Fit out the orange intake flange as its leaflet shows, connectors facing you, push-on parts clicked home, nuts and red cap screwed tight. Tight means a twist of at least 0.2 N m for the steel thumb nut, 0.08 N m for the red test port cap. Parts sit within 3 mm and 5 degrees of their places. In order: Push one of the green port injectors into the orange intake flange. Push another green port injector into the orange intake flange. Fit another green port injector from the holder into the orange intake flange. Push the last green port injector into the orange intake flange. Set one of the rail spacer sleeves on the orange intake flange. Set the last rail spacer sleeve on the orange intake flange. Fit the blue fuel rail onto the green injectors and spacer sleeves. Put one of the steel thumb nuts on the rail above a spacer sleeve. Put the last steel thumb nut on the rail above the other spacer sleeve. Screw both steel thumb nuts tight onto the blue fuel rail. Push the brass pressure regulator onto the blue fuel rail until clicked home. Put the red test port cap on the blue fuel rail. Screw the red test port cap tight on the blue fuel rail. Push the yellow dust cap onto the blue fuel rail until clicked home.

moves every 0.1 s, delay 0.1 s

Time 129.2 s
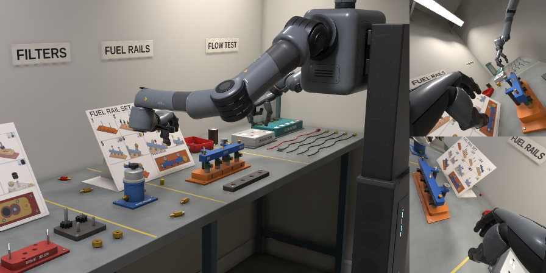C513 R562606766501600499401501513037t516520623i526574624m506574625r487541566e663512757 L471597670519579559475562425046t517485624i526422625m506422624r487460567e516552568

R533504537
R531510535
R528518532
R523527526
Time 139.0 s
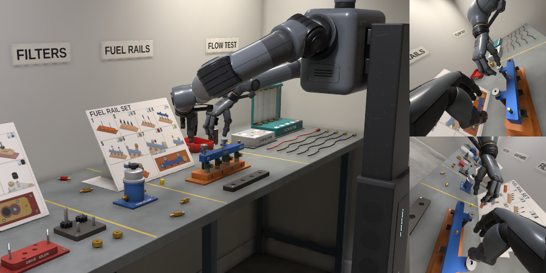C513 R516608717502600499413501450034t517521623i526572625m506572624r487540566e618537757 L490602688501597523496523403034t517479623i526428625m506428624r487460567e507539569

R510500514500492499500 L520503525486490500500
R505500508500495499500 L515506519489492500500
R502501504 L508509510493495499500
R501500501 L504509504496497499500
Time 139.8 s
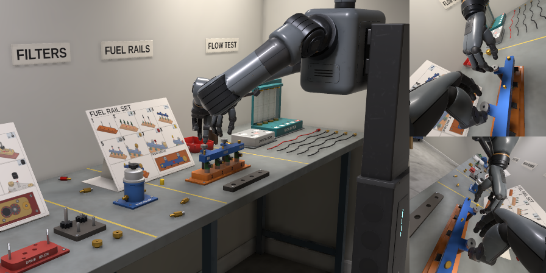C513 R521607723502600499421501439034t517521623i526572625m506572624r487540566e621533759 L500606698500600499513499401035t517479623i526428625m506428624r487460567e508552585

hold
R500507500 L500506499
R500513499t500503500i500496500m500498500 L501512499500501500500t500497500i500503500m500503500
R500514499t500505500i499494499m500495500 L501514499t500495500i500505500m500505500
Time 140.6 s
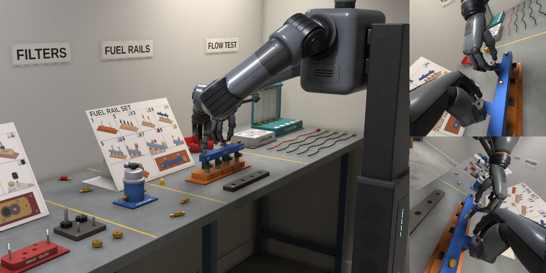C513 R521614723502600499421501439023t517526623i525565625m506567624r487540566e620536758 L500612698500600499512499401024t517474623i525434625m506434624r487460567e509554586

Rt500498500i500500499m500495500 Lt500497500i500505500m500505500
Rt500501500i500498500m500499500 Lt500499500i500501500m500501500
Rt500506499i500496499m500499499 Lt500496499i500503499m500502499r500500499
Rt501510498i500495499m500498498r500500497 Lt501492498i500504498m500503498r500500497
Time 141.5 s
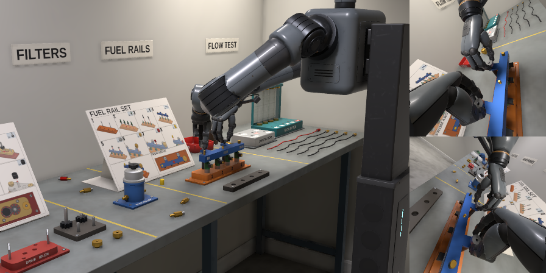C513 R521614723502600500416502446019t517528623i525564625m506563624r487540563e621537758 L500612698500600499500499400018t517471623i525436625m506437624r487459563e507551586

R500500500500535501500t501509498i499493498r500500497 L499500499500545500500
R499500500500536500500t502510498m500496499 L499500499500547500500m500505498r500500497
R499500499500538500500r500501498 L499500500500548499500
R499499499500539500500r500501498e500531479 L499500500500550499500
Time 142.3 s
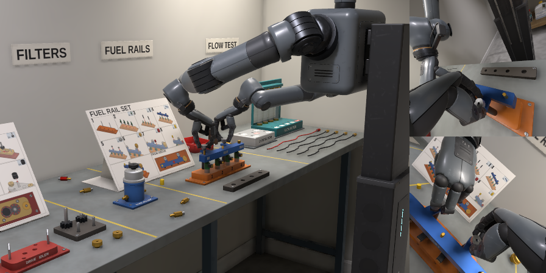C513 R521613723501600499414501552018t516528624i525563625m506563624r487541557e626562743 L499612698500600500401500485018t518471623i525436625m506437624r487459557e500541617

R499499500500539500500 L499499501500550501500
R499499500500538499500 L500499501500550501500
R498500499500538499500t502510498r500501500e471510471 L500500501499549501500t499491498i500506498e512491532
R499499499501528500500t501505499i500497499m500498499 L500499501499537501500t500496499i500503499m500502499
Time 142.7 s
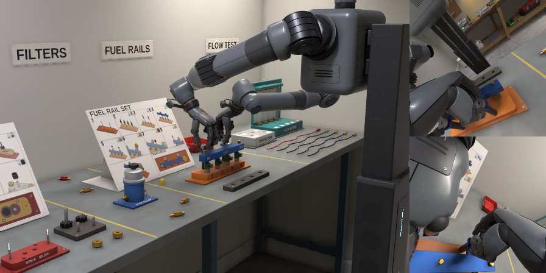C513 R521613723501600499458502591018t516528623i525563625m506563624r487542556e616570731 L499612698501600501417500556018t517471623i525436625m506437624r486457556e506538635

R499498499501512500500t501500500i500501500m500501500r500499500 L500498501499517501500t501500500i500499500m500499500
R499498499t500499500r500499500 L500498501t500501500i500499500
Rt500498500i500502500m500501500 L500498501t500502500i500499500m500499500
Rt500498500i500502500m500502500 Lt500502500i500498500m500498500
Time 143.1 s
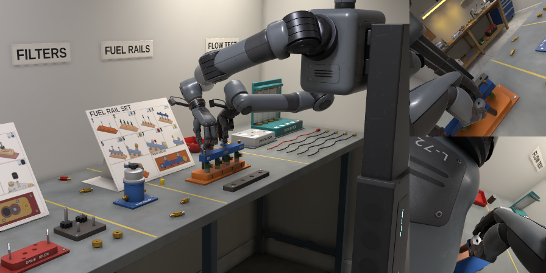C513 R520613723501600500482501598021t516527624i525564625m506564625r487542556e610571726 L499611698500600499440501580021t518472623i525434625m506435625r486457556e508536641

Rt500497500i500503500m500503500 Lt500504500i500497500m500497500
R500500500i500503500m500504500 Lt500502500
R500500500500498500500i500503500r500500501 L500500499500498500500t500501500i500498500m500497500r500501501
R500501500500480500500t501499500i500503500r500499505 L500501499500480500500i500498500r500501505
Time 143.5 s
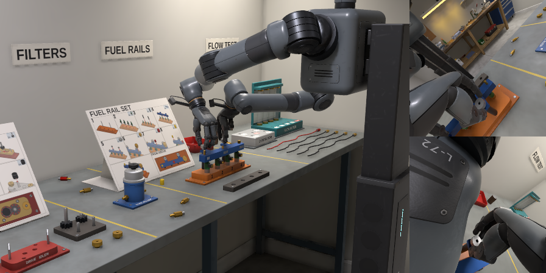C513 R520613723501600500481501598027t516524624i525567625m506568625r487542556e610571726 L499611698500600499439500580027t518475623i525431625m506432625r486457556e508536641

R501502500500458499500t501500500r500500506 L501502499501458500500r500501505
R502501500500447499500r500499505e535479542 L501501499500447500500r500501505
R502500499500445500500r500499505 L500500499500445500500t499501501r500501505e485507459
R501499499499444500500r500499504 L500500499501445500500i500501500r500501505
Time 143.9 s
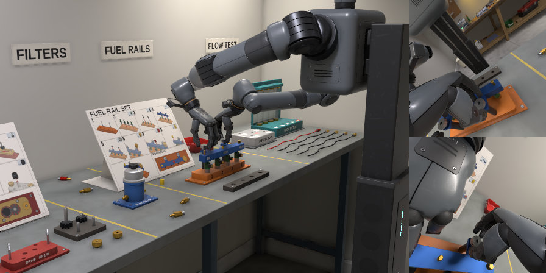C513 R520613723502600500436502576029t517524624i526570625m506569625r487541562e620566737 L499612698499600499408500539029t518475623i526430625m506431625r487458561e505539632

R501500499499444500500r500500503 L500500499501445499500r500501504
R501499500499446500500r500500502 L500500499501446499500
R501499500499447500500 L501499499501448500500e497502447
R500499501499452500500 L501500499501452500500
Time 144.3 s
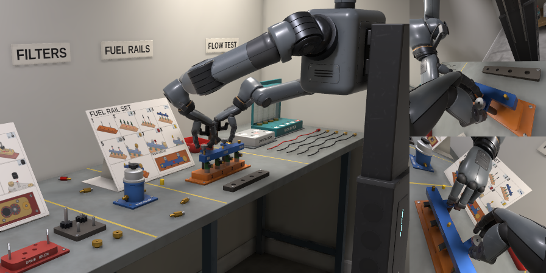C513 R521614723503600500400503504029t517524624i526570625m506569625r487540566e628551751 L499612698499600499409499460029t517476624i526431625m506431625r487460566e500542610

R500499503499458500500 L501500500501457499500
R500499503499461500500 L502501500501460499500e508507468
R499499502499461500500 L501500500501461500500e513515472
R500499500499460500500 L501500500501460501500
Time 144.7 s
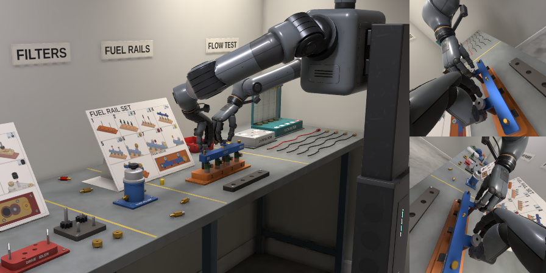C513 R521614723502600500419502441029t517524624i526570625m506569625r487540567e620534759 L499612698500600499454499411029t517476624i526431625m506431625r487460566e501543593

R500498499499457500500 L502500500501458501500e522528482
R499499499500452499500 L502499501501454500500
R499499499500448499500 L501500501500449500500
R499499499499446499500 L500500501500446501500
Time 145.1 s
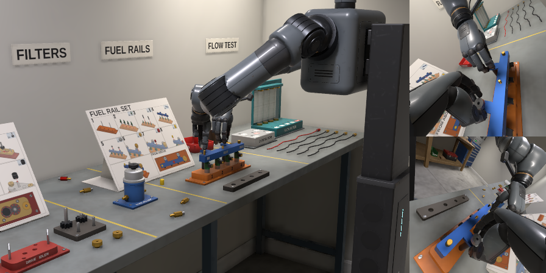C513 R522614724502600500472501404029t517524624i526570625m506569625r487540567e606534755 L500612698500600499516499401029t517476624i526431625m506431625r487460566e510555585

R499499500499445499500t500504500i500496500m500495500 L500500501500445501500t500494500i499506500m500504500
R499499500500445499500t500505500i499495500m500494500e453495464 L500500501500445501500t500493500i499507500m500506500
R499499499501445499500t500505500i499494500m500494500 L501500501500445501500i499507500
R499499500501445500500t500504500i499494500m500499500 L501499501499445501500t501499499i500505499m500506499e526519550
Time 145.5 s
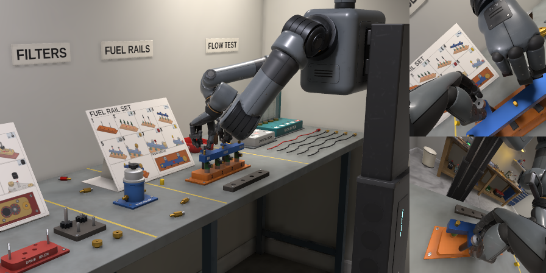C513 R521614724501600499551498414023t517526624i525567625m506566625r487540567e586535742 L500612698501600500583499445023t516473624i525435625m506434625r487460566e525571594

R499499501501452499500t500502500i500499499 L501500502499452501500i500502499m500506500
R499500501501473499500t500503499i500497499m500497499r500500499 L502500502499473501500m500505500
R500500501501498500500t501507498i500495498m500494498r500500497 L502499501499498501500t501494499i500503499m500500499
R501500500500526500500t501509497i499492498m500492497e508499511 L502500500499526500500t500490498i500505499m500502498r500500499
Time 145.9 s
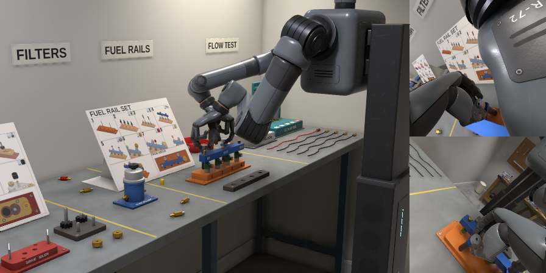C513 R521613724502600499592498462020t517529624i525566625m506565625r487540566e577534732 L499612699500600500600500506020t517474624i525437625m506438626r487460566e534577610

R501500500500547500500r500500497 L501500500499546500500t500489498i499506499m500503498r500500497
R500499500500555500500t501509498r500500497 L501500500500554500500m500504498e472481453
R500499501500556500500r500500497 L501500499500555500500t500490498i499507498m500505498r500500497
R500499500499556501500r500500497e544503536 L501499499500555500500t500489498r500500497
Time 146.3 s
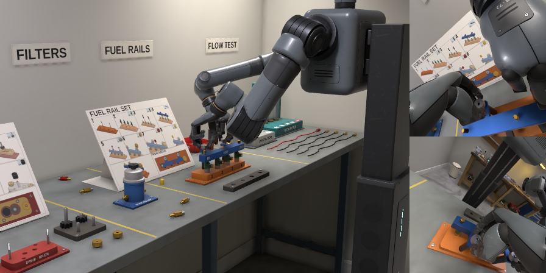C513 R521614723502600500558499418018t516529623i525564625m506563625r487540563e584535740 L500612699500600499587500451018t516472624i525437625m506438625r487460564e526573597

R500499500499556501500t502509498r500500497 L500500499500555500500i499508498m500506498
R501499500499555501500 L500500499500554500500r500500497
R500499500499553501500r500501498e546494524 L500499499501552499500t501489497r500500497
R500499501499548501500 L499500499500547499500
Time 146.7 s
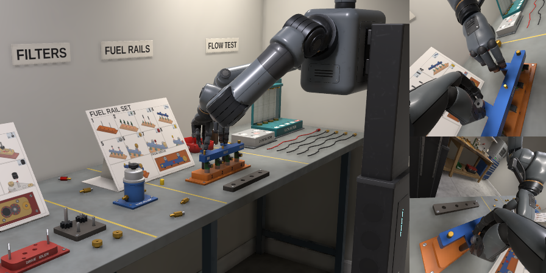C513 R521614723502600500480501402018t516529623i525564625m506563625r487540559e604535753 L500612698499600499524499403018t516472624i525437625m506437625r487460561e512557586

R500500501499543501500 L499500499500542499500r500499498
R501500500499541501500r500501499e527499508 L499500499500539500500
R500499500499541501500e527515501 L498500499500539500500
R500499499499540501500 L499499499499540499500r500499499
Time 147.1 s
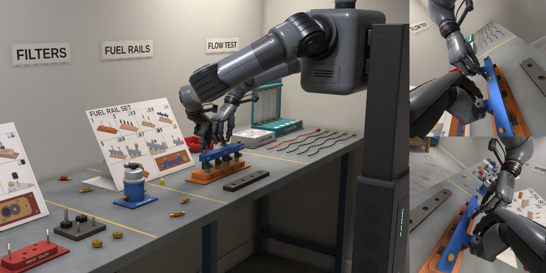C513 R521614723503600501424502435018t517530623i525565625m506563625r487541558e618533759 L500612698499600500460499408018t516471624i525437626m506437625r487459558e501543591

R500500499499543501500m500495498r500501499 L499499500499543499500
R499500499499548501500 L499500500500548500500
R499499499500552501500 L499499500500552500500
R499499499500554501500 L499499500500554500500
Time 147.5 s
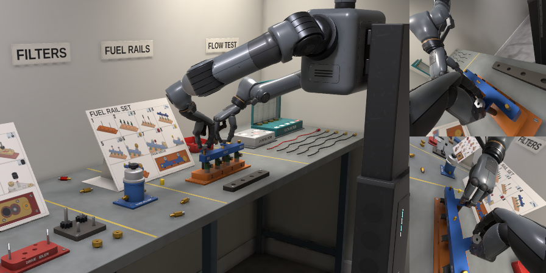C513 R521614723503600500400503494018t517529623i525564625m506563624r486543557e627547754 L500612698499600500413499451018t516471624i525437626m506437625r487458557e500542607

R498499500500556502500 L499500501499555500500
R498499500500556502500e476533464 L499499501499556501500
R498499500500556501500 L499499501499556501500
R498499500501556500500 L499500502499556500500
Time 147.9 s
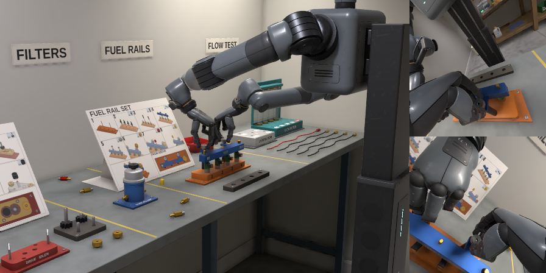C513 R521614723502600499428502569018t516529624i525564624m506563624r486543557e623564740 L499612698500600500405500530018t516471624i525437626m506438625r487458557e504539629

R499498500501546500500t501506498i500498499m500498499e467513465 L499499502499545500500t500494499i500504499m500504499e510491526
R499497499501523500500t500501500i500501500m500499500 L500498501500523501500t500499500i500501500m500501500
R499497500500507500500t500499500i500501500m500501500 L500497501500507501500t500501500i500499500m500499500
Rt501498500i500502500m500501500 Lt500502500i500499500m500498500
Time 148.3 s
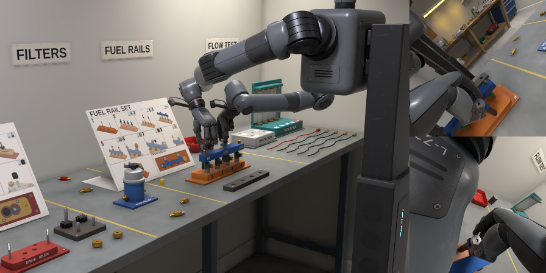C513 R521613723502600500481501598019t516528623i525564624m506563625r486543557e610571727 L499612698500600500439500579019t516472624i525436626m506437625r487458557e508536640

Rt501498500i500502500m500502500 Li500498499m500498499
Rt501498500i500503500m500503500 Lt500503499i500498499m500498499
Rt500497500i500503500m500504500 Lt500504500i501493499m500494499r500501503
Rt500498500i500503500m500504500r500499504 Lt501502500i501495500m500496500r500501505
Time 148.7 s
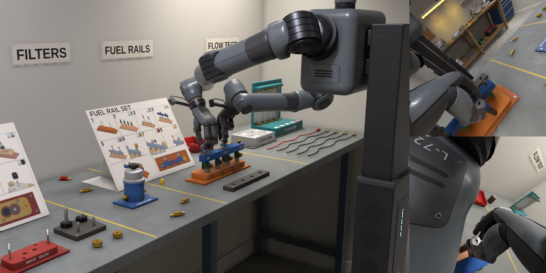C513 R520613723502600499482501598024t517525624i525566624m506565625r486543557e610571726 L499611698500600500440500580024t516474624i525434625m506434625r487458557e508536640

R500501499500485500500t500499500r500499505 L501501500500486500500i500497500r500501505
R500501499500463500500r500499505 L501502500500464500500i500501500r500501506
R501501500500450500500r500499505e535482539 L500501499500449500500r500501505
R502500500500446500500r500499505 L500500499500445499500
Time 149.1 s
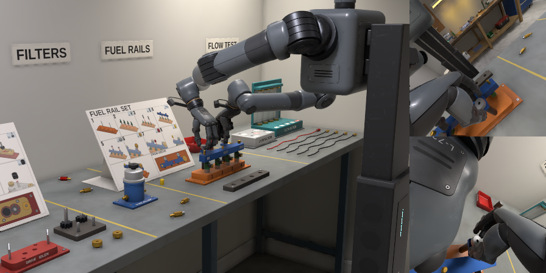C513 R520613723502600500457501590029t517523624i526569624m506569625r487542561e615569732 L499612698499600500422500562030t517476624i526429625m506430625r487459563e507538637

R501499499499445500500r500499504e530469539 L500500498500445499500e486507452
R501500499499444500500 L500500498500445500500
R501499500499445500500 L500500499501446500500
R501499500499447500500 L500500499501447500500
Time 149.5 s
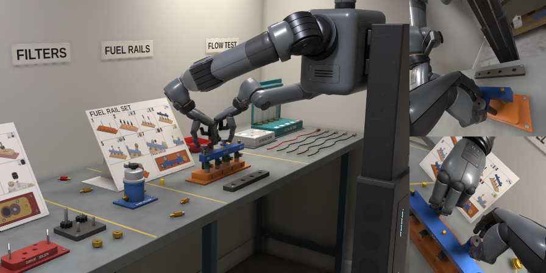C513 R521614723503600500405502530029t517523624i526569624m506569625r487540566e627556748 L499612698499600499401499485030t517476624i526430625m506430625r487460566e501541618

R501499501499451501500 L500499499501451499500e500501451
R500499502499457501500 L501500499501456499500
R500499503499461500500 L501501499501460500500
R500499503500462499500 L501501500501462500500e511513471
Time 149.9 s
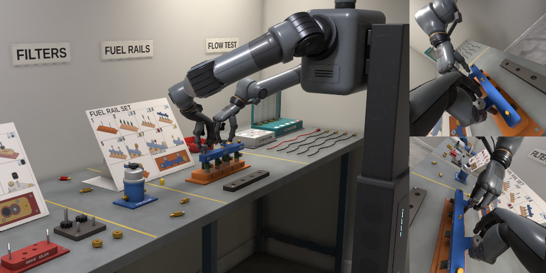C513 R521614723502600500413502451029t517523624i526569624m506569625r487540566e621534759 L499612698500600499443499418030t517476624i526430625m506430625r487460566e500542594

R499499501500462499500 L501500500501462500500
R499498499499461500500 L502500500500461500500e519524481
R499498499499456500500 L502499501500457501500
R500499499499451499500 L502500501501451501500
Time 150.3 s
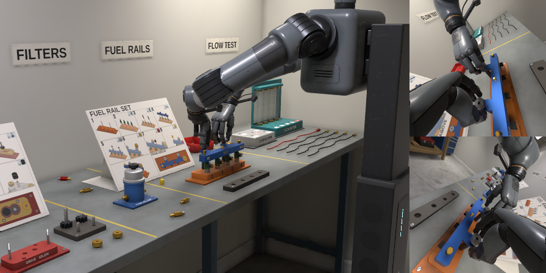C513 R521614724502600500447501415029t517523624i526569624m506569625r487540566e612532757 L500612698500600498490498400030t517476624i526430625m506430625r487460566e505549587

R499499499499447499500 L501500501501447501500
R499499499500446499500t500502500m500498500 L500500501500446501500t500499500i500502500m500502500
R499500500500445499500t500505500i500496500m500494500 L499500501500445501500t500495500i499506500m500505500
R499500500501445499500t500505500e455494463 L500500501500445501500m500505500
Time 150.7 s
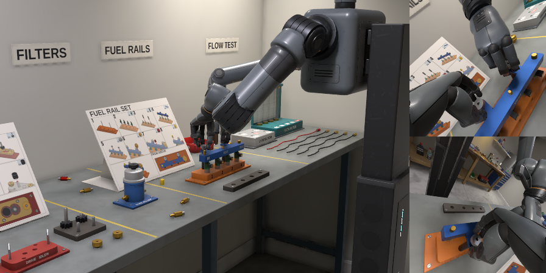C513 R521614723501600499522499402029t517524624i526569624m506569625r487540566e594535748 L500612698501600499562499422029t517476624i526430625m506431625r487460566e520566589

R499499500501445499500t500505500i500496500m500494500 L501500501499445501500t500495500i499506500m500506500
R499499500501445499500t500504500i500495500m500500499 L501499501499445501500t500501500i499506500m500506500e525515551
R500499500501461499500t500502500i500501500 L501499501499461501500i500502500m500506500
Rt500503499i500499500m500497499 Lt501496499i500503499m500501499
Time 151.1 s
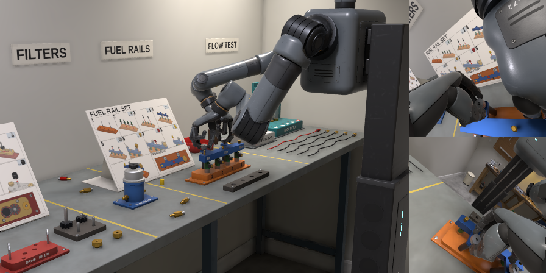C513 R521613723501600498587498450020t517528624i525566625m506564625r487540566e578533733 L500612699501600500600499493021t516473624i525436625m506437625r487460566e533576607

R500500501501513500500t501507498i500496499m500494499r500500498 L502500500499513501500t501490498i500504498m500502498r500500499
R501500500500538500500t501509497i500494498m500492498r500500497e514501517 L502500500500538500500t501487497i500505498m500503497r500500497
R501500500500552500500 L501500499500551500500t501490498i500504499
R501500500500556500500t501509498r500500497 L500500499500555500500i500505499r500500497e471478453
